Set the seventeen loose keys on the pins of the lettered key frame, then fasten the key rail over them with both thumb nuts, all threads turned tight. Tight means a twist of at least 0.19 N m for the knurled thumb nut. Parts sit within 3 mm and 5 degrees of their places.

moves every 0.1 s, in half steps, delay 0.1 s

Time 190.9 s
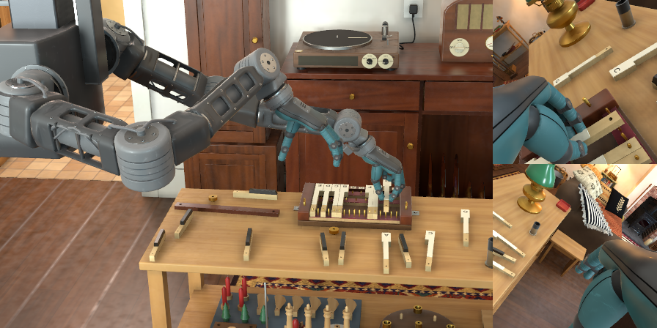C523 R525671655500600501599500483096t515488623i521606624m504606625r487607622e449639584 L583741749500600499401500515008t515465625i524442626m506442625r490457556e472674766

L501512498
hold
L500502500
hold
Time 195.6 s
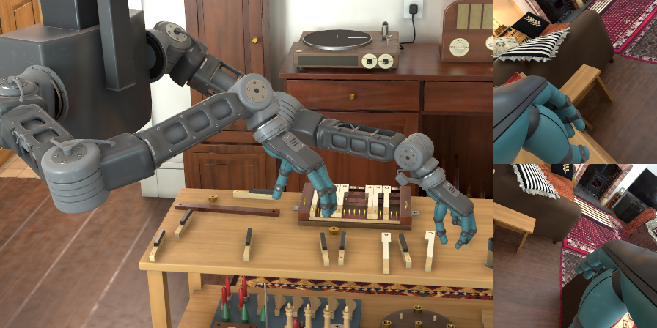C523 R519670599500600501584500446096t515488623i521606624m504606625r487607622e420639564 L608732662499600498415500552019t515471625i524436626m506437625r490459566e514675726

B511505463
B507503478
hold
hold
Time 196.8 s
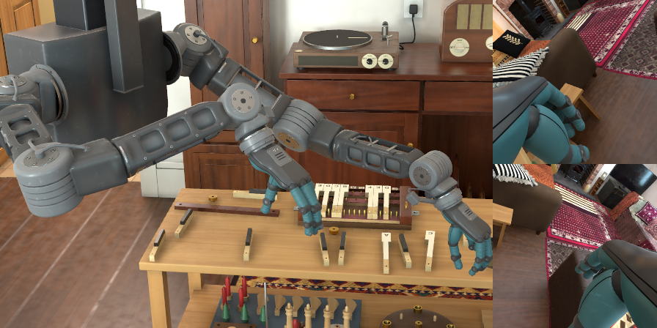C523 R513671585500600501577500436096t515488623i521606624m504606625r487607622e412639562 L609732638499600498421500562019t515471625i524436626m506437625r490459566e523675712

L489506565500486500500
L486508583500480500500m500499500
L484508597502478501500
L483506601502476501500
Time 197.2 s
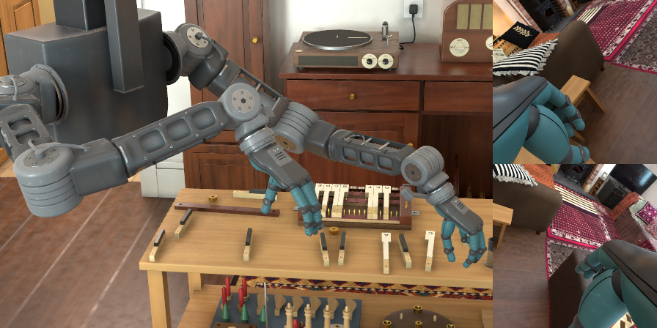C523 R513671585500600501577500436096t515488623i521606624m504606625r487607622e412639562 L608732649499600498416501554021t515471625i524435626m506436625r490459566e521681725

L483506601502476501500
L483506603502474501500
L483508603502474501500
L484512599500476500500
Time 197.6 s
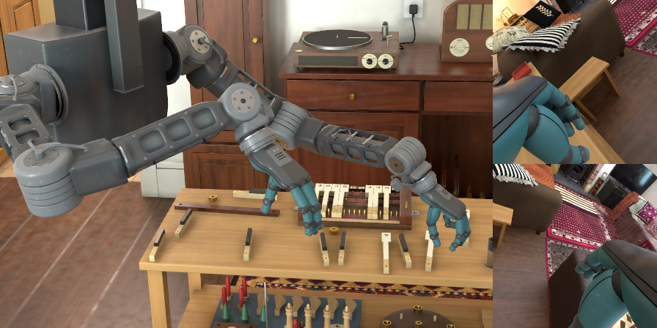C523 R513671585500600501577500436096t515488623i521606624m504606625r487607622e412639562 L604733671500600499408500538021t515471625i524435626m506435625r490459566e516685743

L485528587500482500500
L489542572502488501500
R501500498 L492544544
L499536520
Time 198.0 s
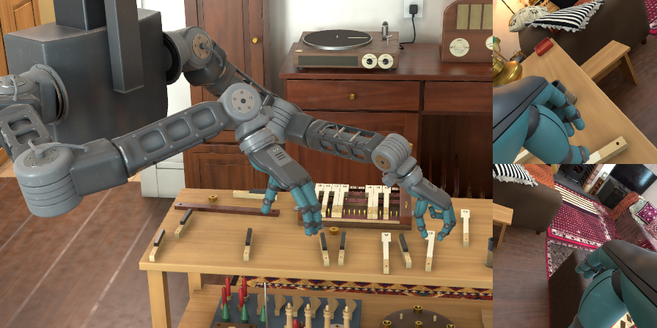C523 R513671585500600501577500436096t515488623i521606624m504606625r487607622e412639562 L601739689500600500403500525021t515471625i524435626m506435625r490459566e510687757

L501522504
hold
hold
hold
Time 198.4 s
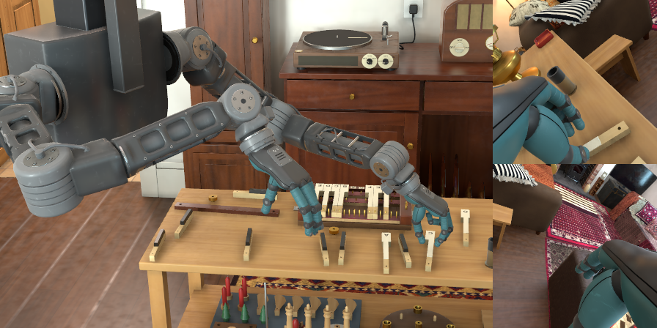C523 R513671585500600501577500436096t515488623i521606624m504606625r487607622e412639562 L601743692500600500403500525021t515471625i524435626m506435625r490459566e509688757

L501518498
L501536498
L499544498
L499538498498500499500t500493500i500506500m500505500
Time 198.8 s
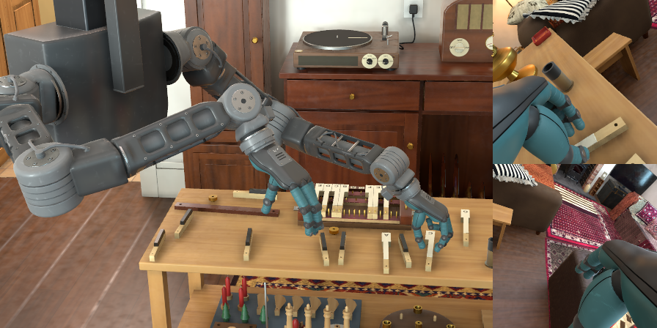C523 R513671585500600501577500436096t515488623i521606624m504606625r487607622e412639562 L601748692500600500403500525021t515471625i524435626m506435625r490459566e509688756

L500524500
L500512500t500493500i500506500m500505500
Lt500493500i500507500m500505500
L500502500t500499499i499502499m500505500
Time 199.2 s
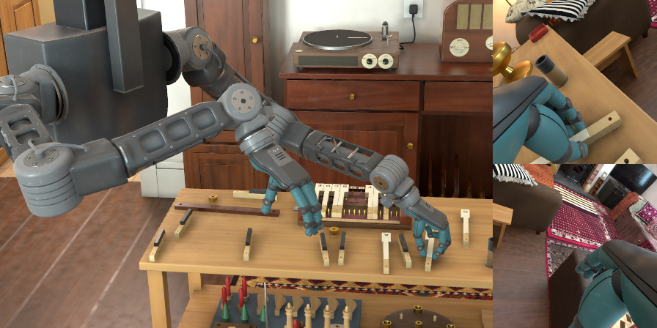C523 R513671585500600501577500436096t515488623i521606624m504606625r487607622e412639562 L601752691500600500403500525011t515466625i524441626m506440626r490459566e508690755

Lt500495498i499503499m500501499
Lt501489496i498505498m500503498r500500499
Lt502483495i499507498m500504497r500500497
Lt502482494i499509497m500506497
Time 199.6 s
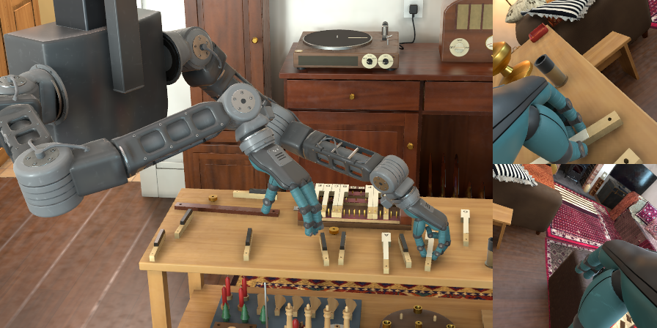C523 R513671585500600501577500436096t515488623i521606624m504606625r487607622e412639562 L601753691500600499403500525009t515466625i524442626m506441625r490459566e508690755

Lm499507497r500500497
Lr500500497
L500490500
L500470500r500500497
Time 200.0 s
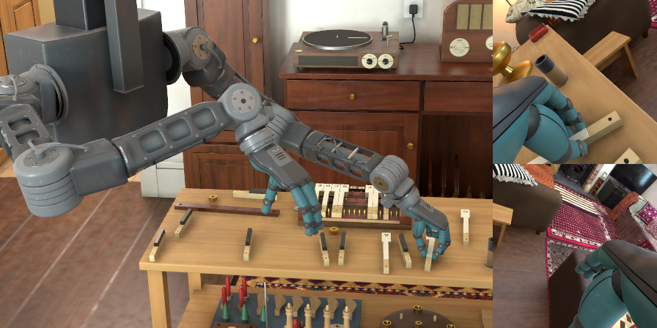C523 R513671585500600501577500436096t515488623i521606624m504606625r487607622e412639562 L601753691500600499403500525008t515464625i525442626m506441625r490459562e508690755

L498444508
L496422524500498500500t502484495r500499497
L491422549e500466562
L485444579500496500500e488460582
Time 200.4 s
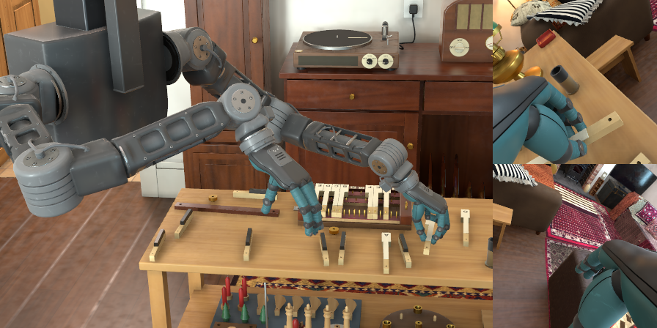C523 R513670585500600501577500436096t515488623i521606624m504606625r487607622e412639562 L600738696500600499403501524008t515465625i525442626m506441625r490459558e508686763

L478470598500496500500r500499498e474460588
L476488605500494500500
L475496607500494500500
L477500610500494500500
